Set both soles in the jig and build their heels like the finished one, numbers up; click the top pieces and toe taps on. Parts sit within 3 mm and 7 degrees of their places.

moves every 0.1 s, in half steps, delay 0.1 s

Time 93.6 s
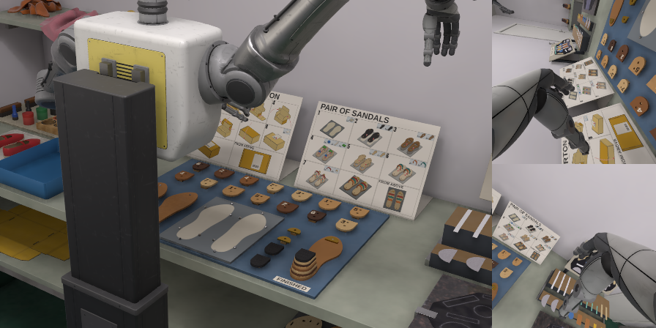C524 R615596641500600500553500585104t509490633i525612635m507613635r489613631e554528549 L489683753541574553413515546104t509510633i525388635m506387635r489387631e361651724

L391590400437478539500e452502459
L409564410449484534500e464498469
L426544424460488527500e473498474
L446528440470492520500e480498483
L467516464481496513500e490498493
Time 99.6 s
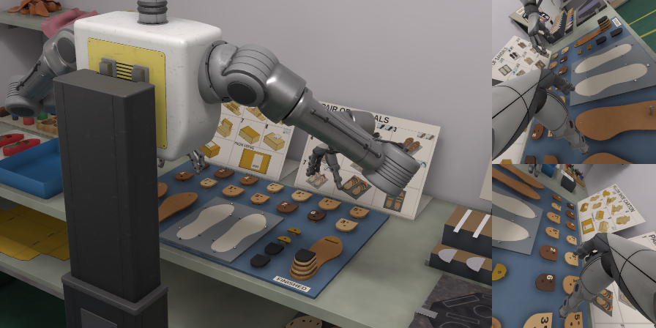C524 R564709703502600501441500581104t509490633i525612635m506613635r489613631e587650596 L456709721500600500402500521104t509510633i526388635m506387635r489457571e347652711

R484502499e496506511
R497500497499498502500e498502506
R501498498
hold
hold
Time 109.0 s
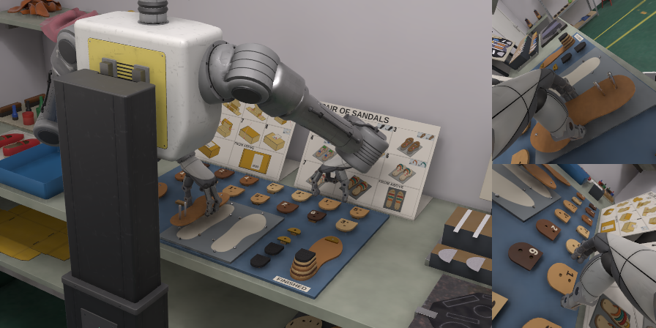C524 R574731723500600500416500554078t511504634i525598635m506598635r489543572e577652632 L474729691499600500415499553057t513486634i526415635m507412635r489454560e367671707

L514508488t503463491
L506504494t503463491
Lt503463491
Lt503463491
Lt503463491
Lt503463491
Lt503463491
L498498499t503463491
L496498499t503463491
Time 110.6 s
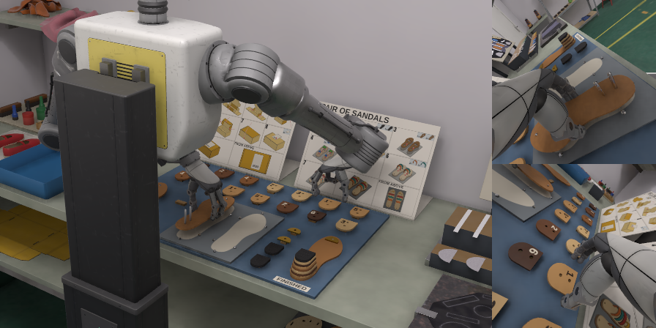C524 R574731723500600500416500554078t511504634i525598635m506598635r489543572e577652632 L477731690500600500415500553057t513486634i526415635m507412635r489454560e371674705

L499516496t503463491
L499514496t503463491
L499510497t503463491
L499504497501498498500t503463491
L499500497t503463491e501506492
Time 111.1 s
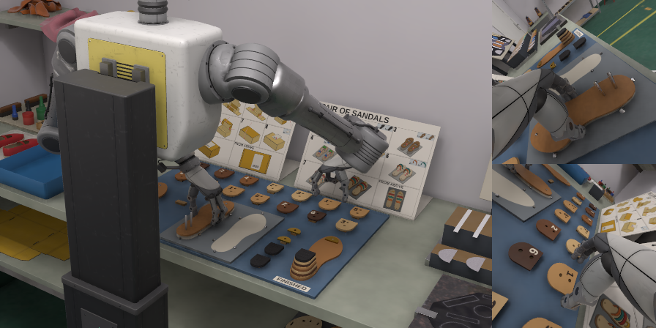C524 R574731723500600500416500554078t511504634i525598635m506598635r489543572e577652632 L478735689500600501414500551057t513486634i526415635m507412635r489454560e371675703

L499498497500500500500t503463491e504504495
Lt503463491
Lt503463491
Lt503463491
Lt503463491
L499500497t501481498i499510499m500510499
Lt500499500i500501500m500501500
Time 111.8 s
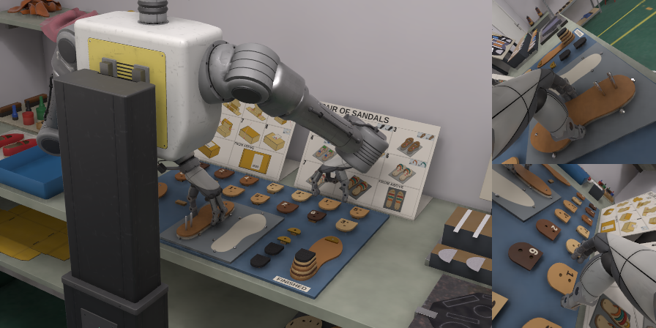C524 R574731723500600500416500554078t511504634i525598635m506598635r489543572e576652632 L478735689500600501414500551057t513486634i526415635m507412635r489454560e371676701

Lt500501500i500499500m500499500
L498500499
Lt500499500i500499500m500499500
L500498500t500499500i500498500m500499500
L497490501t499503500i500494500m500495500
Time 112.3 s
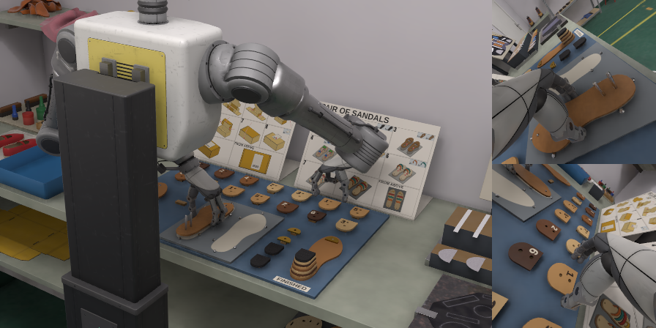C524 R574731723500600500416500554078t511504634i525598635m506598635r489543572e576652632 L477735689500600501414500551061t512490634i526413635m507411635r489454560e370676701

L491474503t499507499i500491500m500490500r500502505
L470466515t499508500i500490500m500489500r500501506
L443470532t499508500i500491500m500490500r500501506
L425478543500502500500m500495500r500501506
L417488549t500502500m500499500
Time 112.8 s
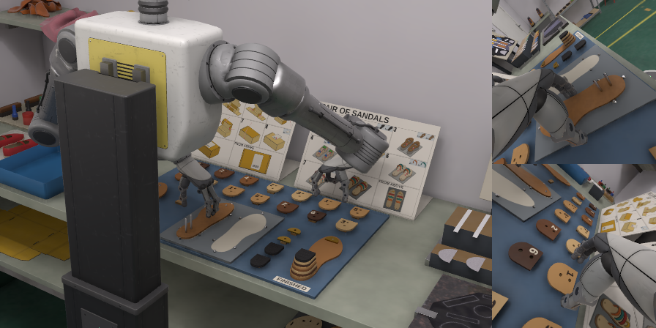C524 R574731723500600500416500554078t511504634i525598635m506598635r489543572e576652632 L469729694501600501414500551083t511498634i526401636m507398635r489455566e364671705

L414496550m499502500r500501504
L414498552499502502500
L414498550
L416500551e451428516
L414500550e456430511
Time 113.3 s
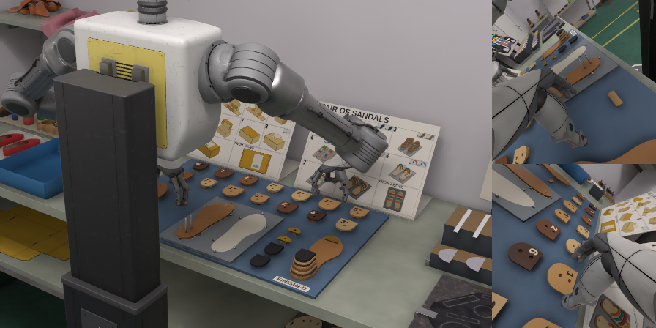C524 R574731723500600500416500554078t511504634i525598635m506598635r489543572e576652632 L446728709500600501415500552084t510499634i526399636m506399635r489456571e345651711

L417500549e464430514
L425502543497502501500e475442513
L438508537e484458510
L456512526
L472514514
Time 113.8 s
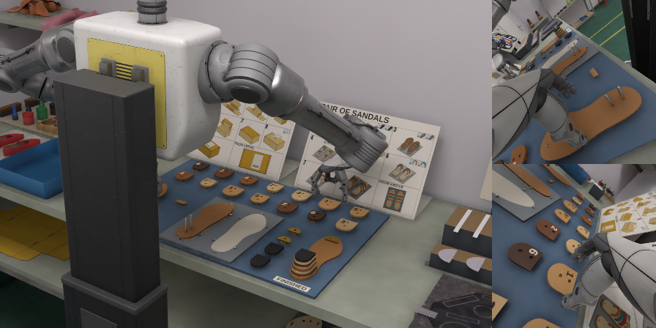C524 R574731723500600500416500554078t511504634i525598635m506598635r489543572e577652632 L426729721500600500415501553084t510499634i526399636m506399635r489456571e336633713

L486512506
hold
hold
hold
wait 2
L503498497
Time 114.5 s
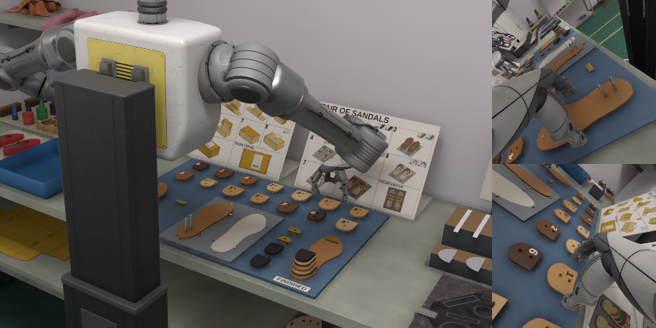C524 R574731723500600500416500554078t511504634i525598635m506598635r489543572e577652632 L423731722500600500415500553084t510499634i526399636m506399635r489456571e335632713

hold
L501498496
hold
hold
L501510498t500499500i500501500m500502500
L501522498t501496500i500505500m500505500
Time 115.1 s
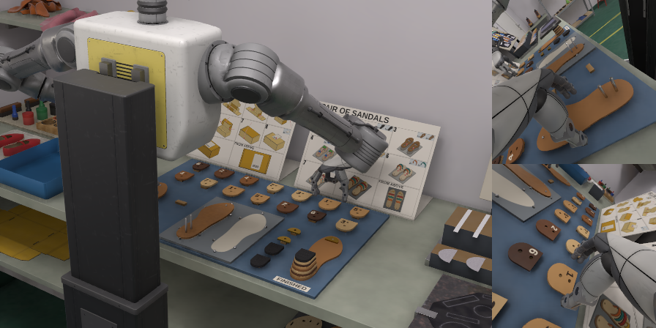C524 R574731723500600500416500554078t511504634i525598635m506598635r489543572e577652632 L423731722500600500415500553084t510499634i526399636m506399635r489456571e335633713

L501524496
L501518498t501496500i500505500m500505500
L501510498t501496500i500505500m500505500
Lt501496500i500505500m500505500
Lt501496500i500505500m500505500
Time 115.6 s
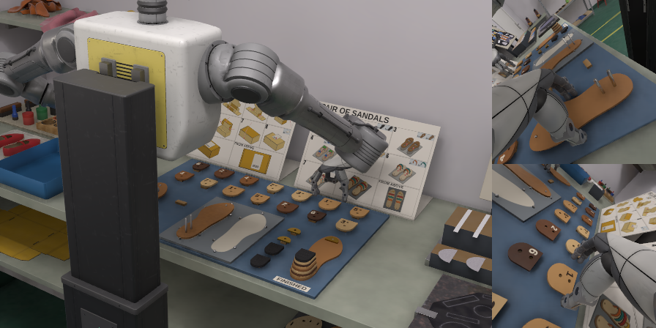C524 R574731723500600500416500554078t511504634i525598635m506598635r489543572e577652632 L423737722500600499415500553073t511494634i526406636m506406635r489456571e337636713

Lt501496500i500505500m501505500
Lt501495500i500505500m501501500
Lt501495500i500505500m500499500
Lt500501500i500505500
Lt500499500i499500500m500501500
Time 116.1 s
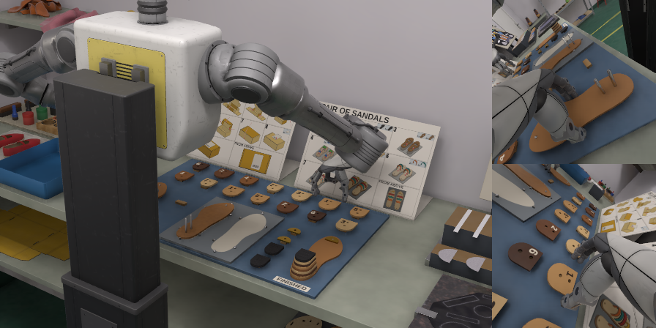C524 R574731723500600500416500554078t511504634i525598635m506598635r489543572e577652632 L423737722500600500415500553062t512489634i526413636m507409636r489456571e337636713

Lt501486499i499506499m500507499r500500499
Lt502471496i499512498m500514497r500500497
Lt503462492i499518497m499518496
Lt503464492r500500497
Lt503463492i498520497m499519496r500500497
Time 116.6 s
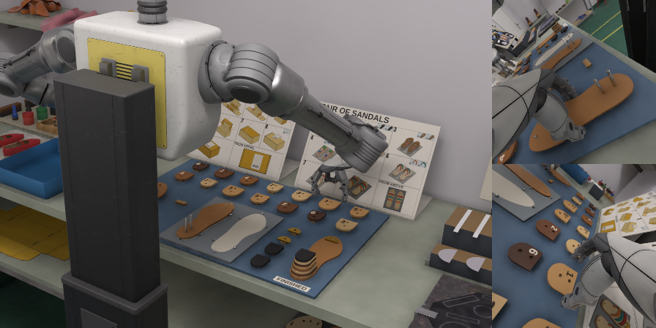C524 R574731723500600500416500554078t511504634i525598635m506598635r489543572e577652632 L423737722500600500415500553058t512487634i526415635m507410635r489456569e337636713

Lt503463492r500500497
Lt503463492r500500497
L501494498t503463491r500499497
L501476496t503462491r500499497
L507454492t503462491r500499497
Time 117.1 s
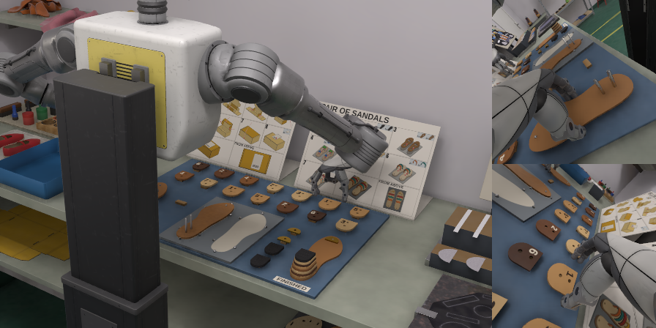C524 R574731723500600500416500554078t511504634i525598635m506598635r489543572e577652632 L423736722500600500415500553058t512487634i526415635m507411635r489456564e337636713

L525434481t503462491
L548424469t503463491r500499498
L569438455t503463491
L584462447t502463491r500498499
L592482442501500498500t502463491
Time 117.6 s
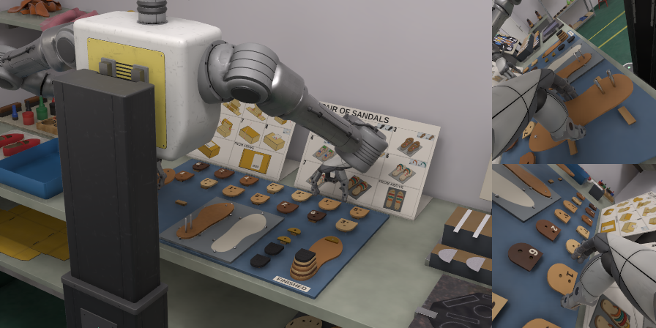C524 R574731723500600500416500554078t511504634i525598635m506598635r489543572e577652632 L433721716499600500415500553058t512487634i526415636m507411635r489454561e336633714

L595492440t502463491
L593496440t502463491
L593496440t502463491
L595498440t502463491
L595498440t502463491e590582483
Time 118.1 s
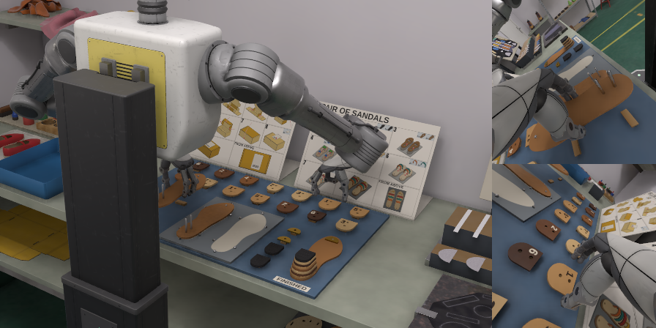C524 R574731723500600500416500554078t511504634i525598635m506598635r489543572e577652632 L459719701500600500415500553058t512487634i526415636m507411635r489453560e353656713

L592496442t502463491
L591498439t502463491
L592498442t502463491
L590500441t502463491
L582508447t502463491
